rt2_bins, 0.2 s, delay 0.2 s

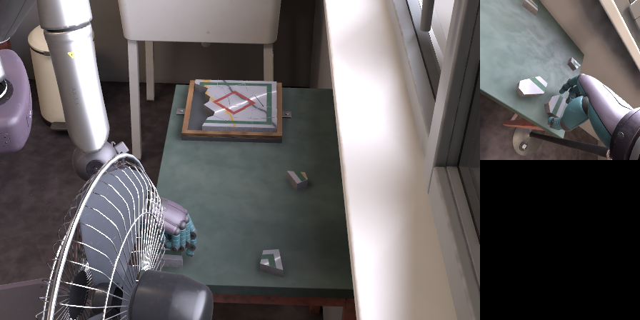R 375 -303 24, 0 -10 -99, 97 -22 2, 40, tips 15 9 124, 15 84 125, 7 44 74, -10 40 66, -21 39 59. Base. Camera 235 -1382 1052, 20 77 -60, 97 -24 1

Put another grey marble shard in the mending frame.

0 128 128 128 128 128 128 189 128 136 128 128 123 128 127 128 128 128 128 129 128 128 129 128 128 128
